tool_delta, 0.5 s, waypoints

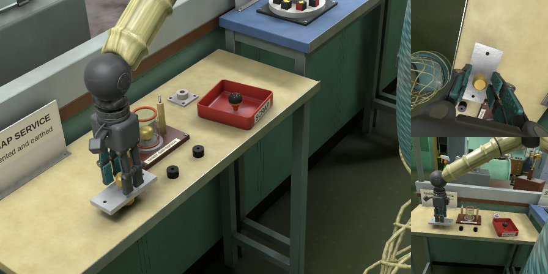R -214 848 1079, -1 100 -1, -78 0 62, 43. Base. Camera 918, -3 58 82, 100 6 0

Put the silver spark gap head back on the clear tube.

R500501500500500500457 B500500500
